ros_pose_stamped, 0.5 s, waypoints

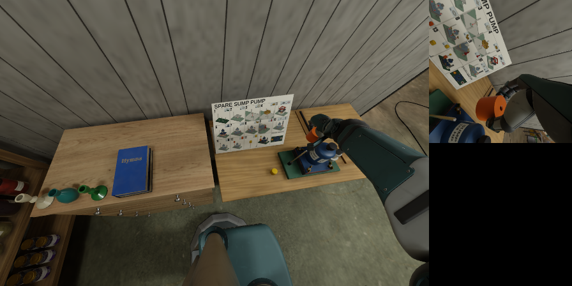R 414 503 1125, 46 -2 -89, 5 100 1, 45, tips 15 15 124, 24 76 126, 6 75 125. Base. Head 83 62. Camera -53 237 1635, 6 47 -88, 99 -12 0
pose: {position: {x: 0.4136, y: 0.5034, z: 1.1250}, orientation: {x: 0.028, y: 0.972, z: -0.002, w: 0.235}}
gripper: {position: 0.0452}
thumb: {thumb_x: 0.0150, thumb_y: 0.0154, thumb_z: 0.1245}
index: {index_x: 0.0238, index_y: 0.0757, index_z: 0.1256}
middle: {middle_x: 0.0063, middle_y: 0.0755, middle_z: 0.1251}
base: {forward: 0.0000, left: 0.0000, turn_left: 0.000}
head: {pan: 1.451, tilt: 1.081}

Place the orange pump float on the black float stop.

pose: {position: {x: 0.3907, y: 0.4595, z: 1.1059}, orientation: {x: 0.031, y: 0.972, z: -0.007, w: 0.231}}
gripper: {position: 0.0307}
thumb: {thumb_x: 0.0161, thumb_y: 0.0320, thumb_z: 0.1222}
index: {index_x: 0.0227, index_y: 0.0669, index_z: 0.1243}
middle: {middle_x: 0.0062, middle_y: 0.0682, middle_z: 0.1231}
base: {forward: -0.0001, left: 0.0000, turn_left: 0.000}
